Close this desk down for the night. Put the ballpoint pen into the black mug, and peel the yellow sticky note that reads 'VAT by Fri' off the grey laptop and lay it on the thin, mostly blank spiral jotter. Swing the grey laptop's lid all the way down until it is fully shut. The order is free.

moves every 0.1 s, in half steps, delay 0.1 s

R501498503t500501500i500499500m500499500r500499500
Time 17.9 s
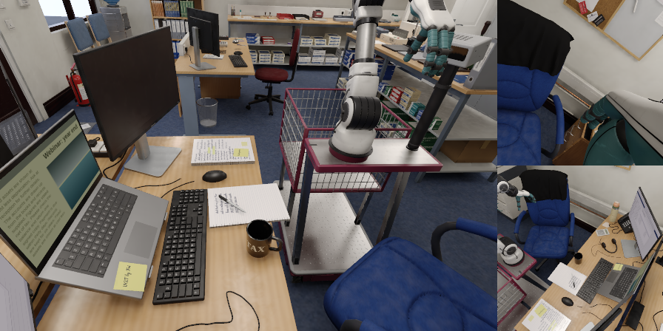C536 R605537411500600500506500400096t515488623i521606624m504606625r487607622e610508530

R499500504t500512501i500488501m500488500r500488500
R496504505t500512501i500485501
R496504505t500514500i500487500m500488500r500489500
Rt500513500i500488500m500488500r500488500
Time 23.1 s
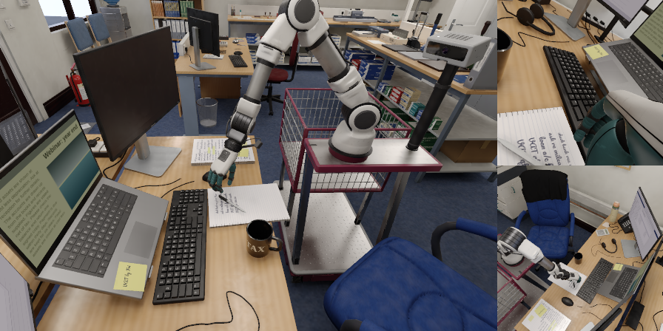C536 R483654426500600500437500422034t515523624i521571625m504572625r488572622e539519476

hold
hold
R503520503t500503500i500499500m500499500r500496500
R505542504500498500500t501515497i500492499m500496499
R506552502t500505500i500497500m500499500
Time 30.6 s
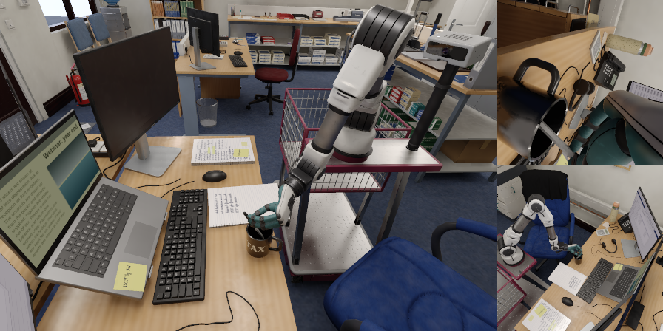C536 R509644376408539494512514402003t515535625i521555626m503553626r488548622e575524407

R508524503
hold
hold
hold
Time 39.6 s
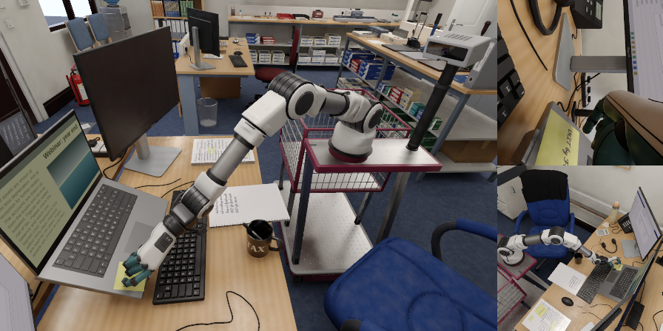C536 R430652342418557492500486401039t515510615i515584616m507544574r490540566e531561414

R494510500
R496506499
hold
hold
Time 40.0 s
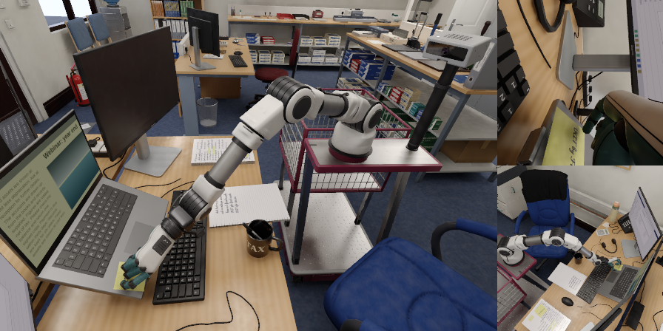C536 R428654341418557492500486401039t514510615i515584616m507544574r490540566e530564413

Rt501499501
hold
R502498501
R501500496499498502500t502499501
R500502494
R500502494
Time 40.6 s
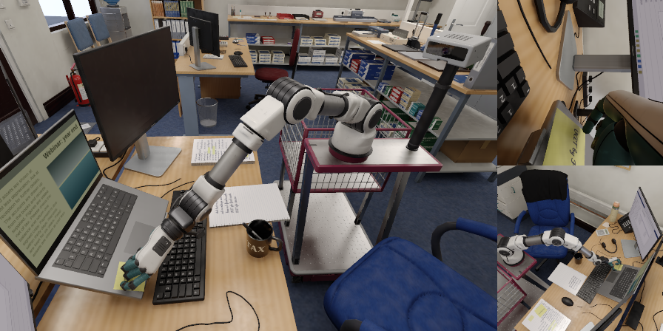C536 R429654340418556492501486401040t514509615i515584616m507544574r490540566e530565413

R500502494500500500500
R500502494t504501500
R500498494
R503496499t505501500
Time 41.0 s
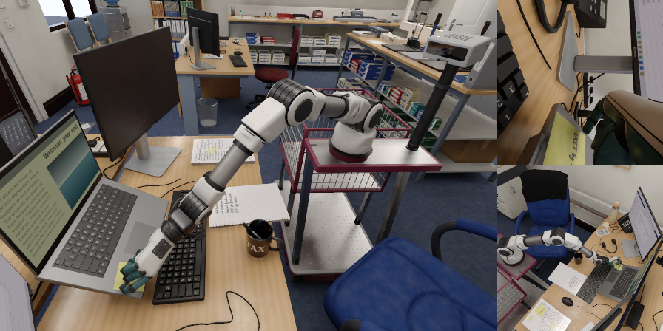C536 R429655339418557493500487401040t513509616i515584616m507544574r490540566e530565412

R504492499t505501500
R506490500
R508486501496498501500
R508484501492496499500t503502499
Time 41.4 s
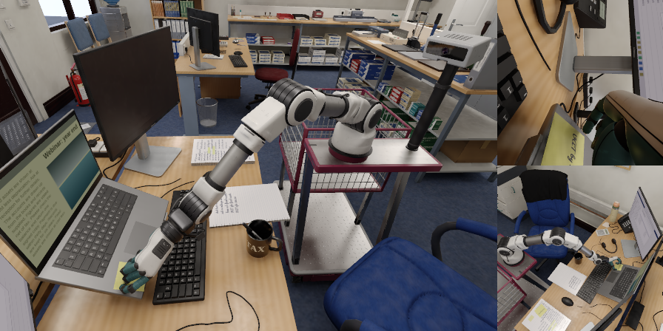C536 R429654339418557492501487401041t516508616i515584616m507544574r490540566e530564412

R510482501487494500500
R508482507482490503500t498500500e476498534
R511480506476486503500t497500500
R510480508474484502500
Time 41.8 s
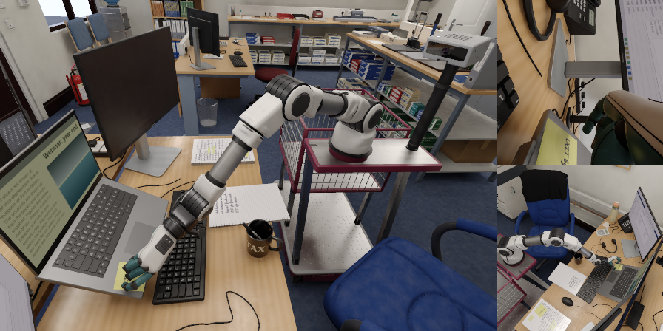C536 R431651339418555483505478403039t518510615i515584616m507544574r490540566e528563416

R514480503474484502500
R512482502474486502500
R511486499478488501500
R508490494485492501500
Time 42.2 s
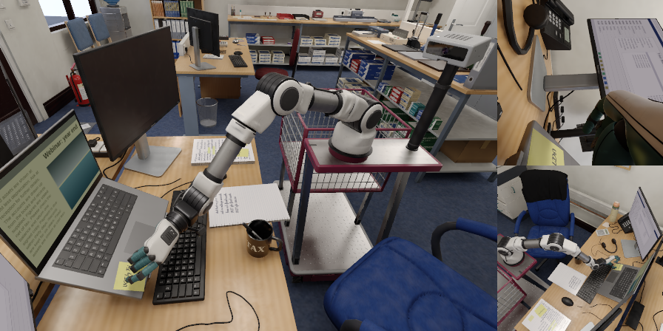C536 R433648338421548463517459411039t516510615i515584616m507544574r490540566e522565425

R506492494491494501500
R504494493
R501498496
R499502496
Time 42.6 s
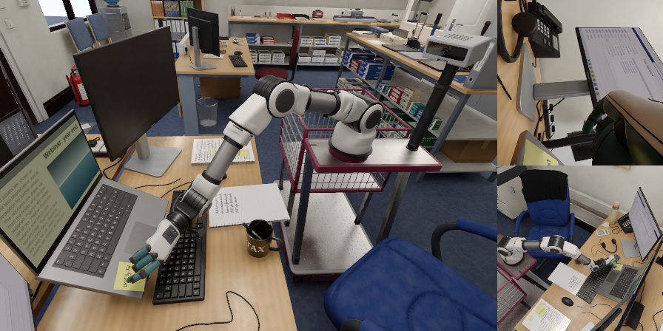C536 R434647337422546457520454414039t516510615i515584616m507544574r490540566e521566425

R497506497504504499500
R494508498513508498500
R494506498515508499500
R498500499508506501500
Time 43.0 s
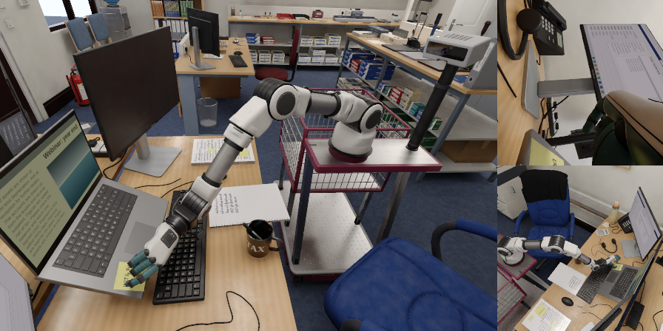C536 R433649335421549463517459410039t516510615i515584616m507544574r490540566e522567422

hold
hold
hold
R502492507504502499500t500496507i500503509
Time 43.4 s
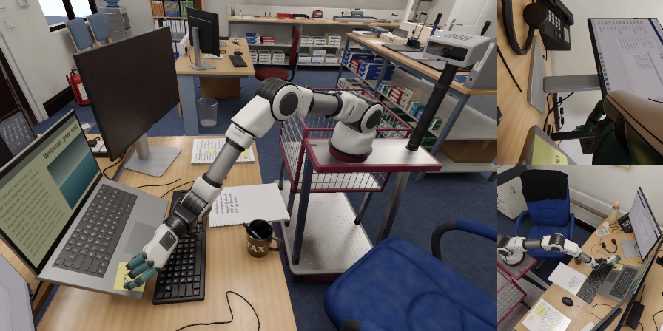C536 R433650335420549465515461409039t516510615i515584616m507544574r490540566e523567422

R503490511507504498500t496494509
R503488511508504501500t497496507i500504506
R503492511508506501500t501498503i500502501
R503494511509506499500
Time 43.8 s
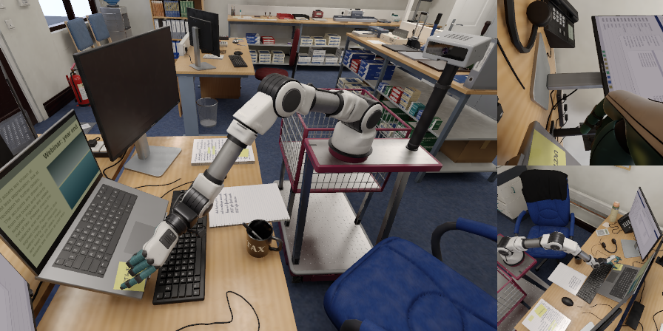C536 R433649337419551470513466407047t513504624i515590626m507544574r490540566e524564421

R501496511509504499500t502499500
R497496509508504501500
R497500508506504500500
R496504505
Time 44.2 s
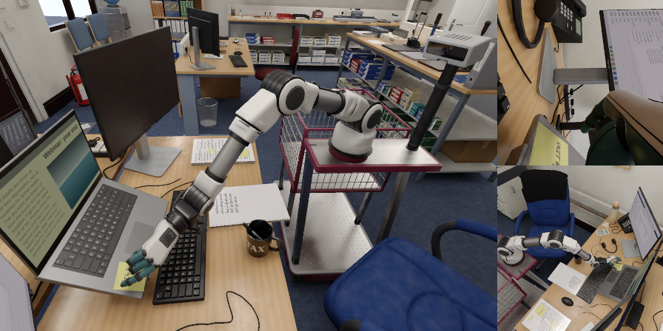C536 R432649339419553476509472405048t515503625i515590625m507544574r490540566e526561420

R495506503
R496508501
R498504499
R500502500
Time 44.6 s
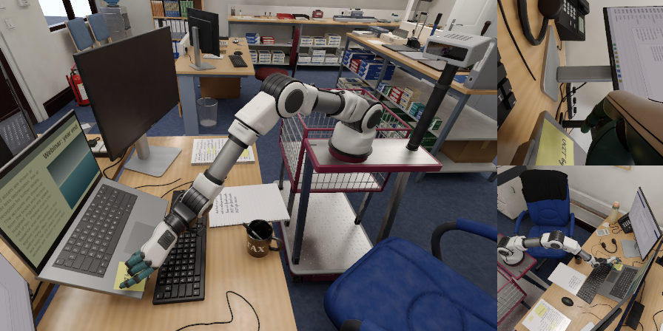C536 R431651339419554477509473404049t515503624i515590625m507544574r490540566e526563419

hold
R499498502500500500500t501501500
hold
R499498502
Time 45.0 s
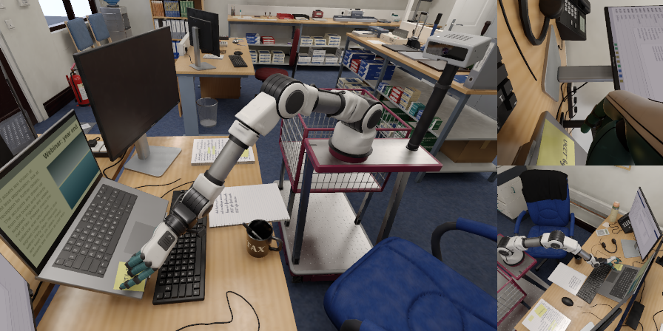C536 R431651339419554478508473404049t514503624i515590625m507544574r490540566e526564419

R498502499t502501500
R497504495
R498504493
R500504494t504503501
R501502492
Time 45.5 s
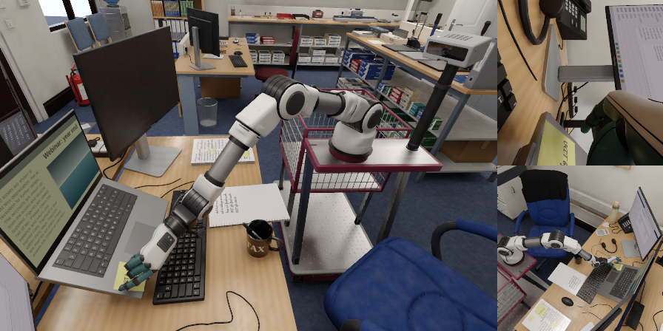C536 R431652338418554478508474404051t512501624i515590625m507544574r490540566e526564418

R501502492t506505501
Rt507506501
Rt508506501
Rt508507501
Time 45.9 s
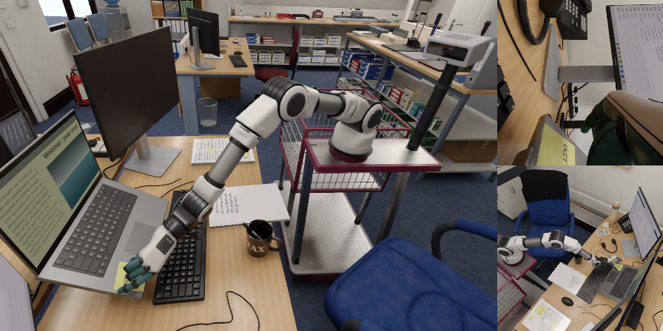C536 R431652337418554479508474404050t512501624i515590625m507544574r490540566e526565417

Rt509507501
Rt509507501
R503502499t509506501
R503500497t510506501
hold
R503500497t510506500
Rt510507500
Rt510507500
Rt511508501
R504500499
R506496500
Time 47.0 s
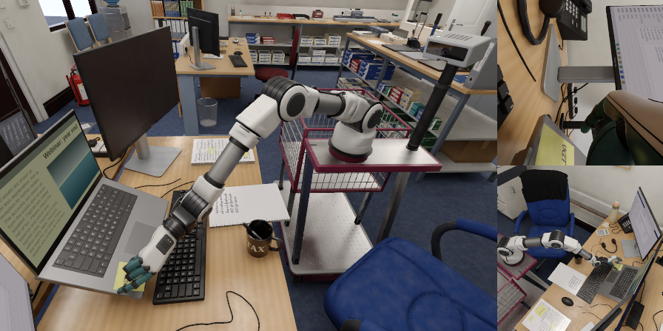C536 R431651337418553478508474404049t514502624i515590625m507544574r490540566e526565417

R509494499
R511492497t510508500
R511490497494498498500
R513486500490496499500t506509500
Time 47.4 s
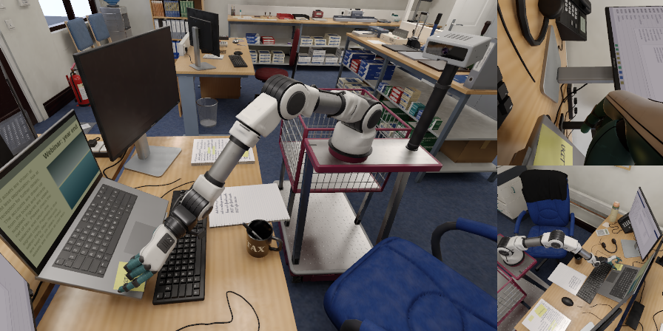C536 R431651337419554478509473404050t519501625i515590625m507544574r490540566e527564418

R515482501485492501500t504510500
R514480503480490502500t502510500
R510486501t501511500
R507492498494496500500t500511500
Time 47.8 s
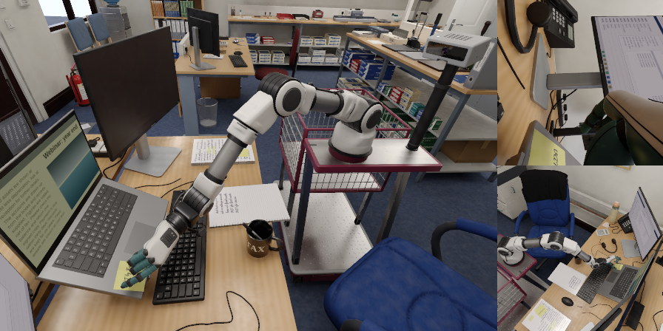C536 R433648338420550468514464408050t521502624i515590625m507544574r490540566e524563421

Rt499511500
Rt499511500
R505492497t498511500
R509486499487494500500
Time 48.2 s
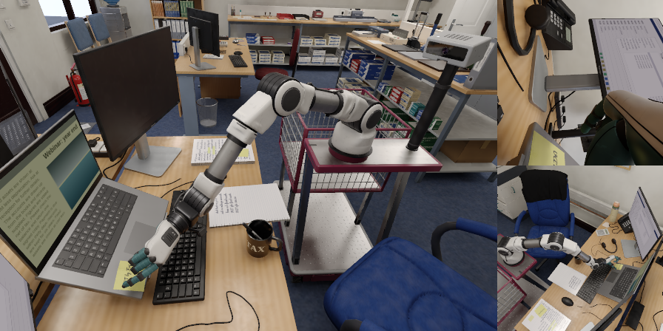C536 R434649338420550467515463408049t519502624i515590625m507544574r490540566e524563422

R512478502478488501500t498511500
R512478502476486503500t497511500e475522530
R513480500476486503500
R509484497482490503500t496509501
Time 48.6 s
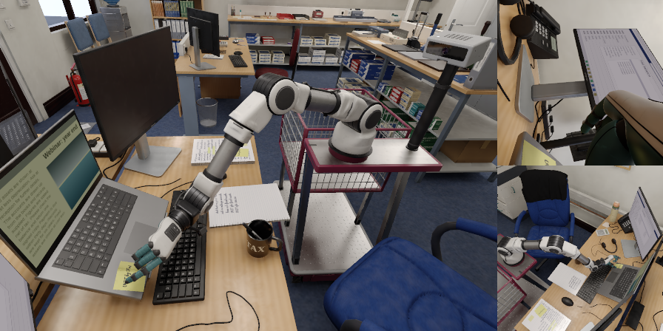C536 R436646338422545455521451415046t518505624i515590625m507544574r490540566e521565426

R506488494487492502500t496505500
R505490491t494501500
R503492491t494498500
R504492489t494497500
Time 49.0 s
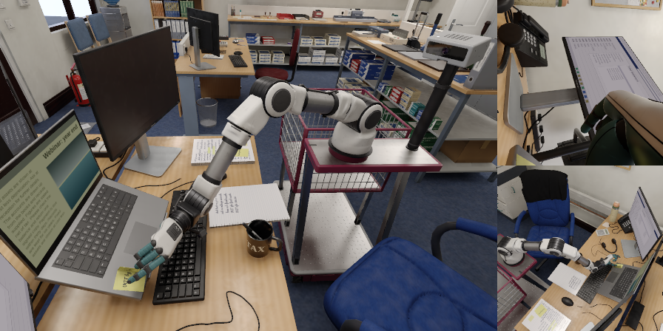C536 R437644336425541449525445420041t517510625i515590625m507544574r490540566e519568428

R501496490t494497500
R500502494t501495500
R496504499502500501500t503495500
R494506500508504501500
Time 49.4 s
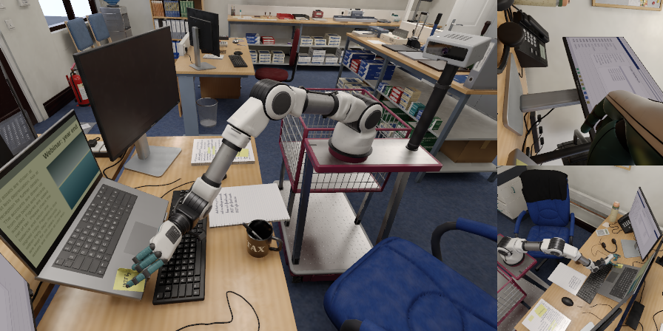C536 R437645334424541449525446420046t514506625i515590625m507544574r490540566e519570427

R494506500515508501500
R497500501511508499500
R501496503
hold
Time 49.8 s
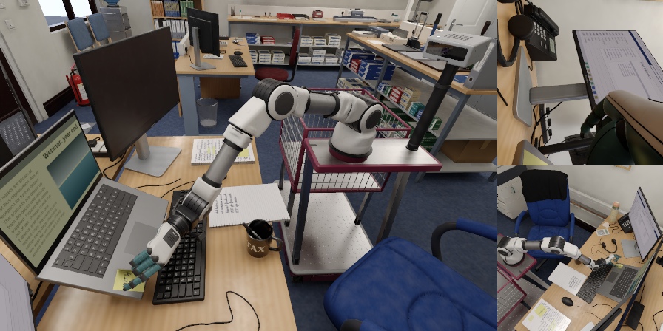C536 R435647334422544455521451415048t515504625i515590625m507544574r490540566e521568425

hold
hold
hold
R497502503505498497500t501503496i500495493
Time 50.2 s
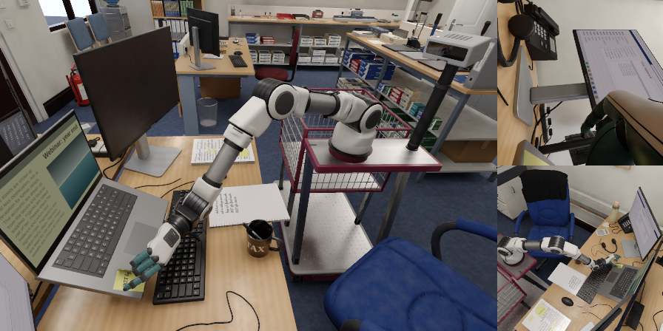C536 R435647334422544455521451415048t515504625i515590625m507544574r490540566e521568425

R490508505509498497500t500504492
R487510508512500496500t500504492i500496492
R488510511514500496500t500503493i500497492
R488508511514500496500t500505491i500496492
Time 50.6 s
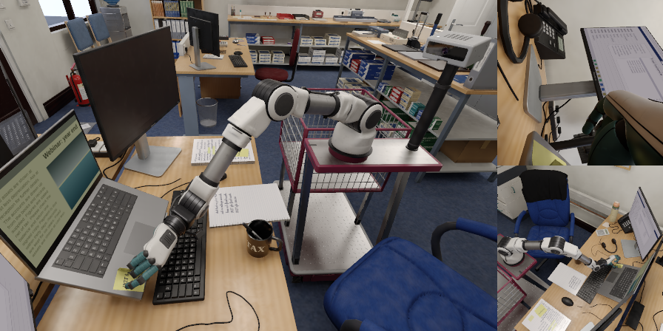C536 R433650335424550459521458411038t515510616i515583615m507544574r490540566e521569424

R491508509512500496500t501505492i501496493
R492508506512500496500t501505494i501495496
R492506506512502496500t501504497i501495498
R494504504512502496500t500505498
